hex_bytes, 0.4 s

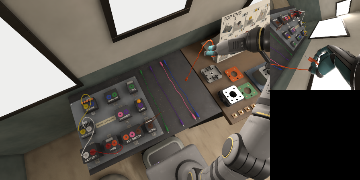R 242 439 310, -10 83 55, -99 -2 -15, 1, tips 16 29 90, 17 48 92, 6 38 53. Base. Camera 901, -6 93 36, 100 6 0

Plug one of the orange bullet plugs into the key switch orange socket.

792D7A5F87AB7F6790FF8800800800800800800800800800800800800
